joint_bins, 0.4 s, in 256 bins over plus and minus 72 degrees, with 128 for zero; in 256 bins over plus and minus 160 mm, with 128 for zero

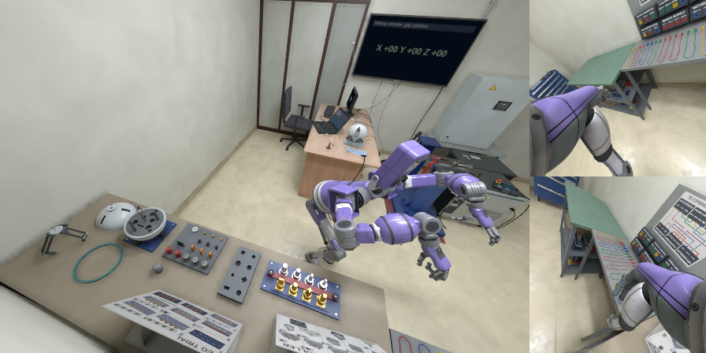R joints 154 54 -82 109 84 -92 55, 532 -195 242, 0 0 -100, 100 0 0, 35, tips 15 22 124, 24 72 125, 6 72 125, -10 40 66. L joints 152 56 -80 110 84 -92 54, 532 205 242, 0 0 -100, -100 0 0, 96, tips 15 36 107, 21 -130 107, 4 -130 108, -13 -131 105. Torso joints 254. Base. Camera 507 -999 1000, -66 41 -63, 49 87 6

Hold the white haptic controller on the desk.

128 128 128 128 128 128 128 94 128 128 128 128 128 128 128 128 128 128 128 128 128 128 128 128 128 128 128 255 128 128 128 128 128 128 128 128 128 128 128 128 128 115 180 152
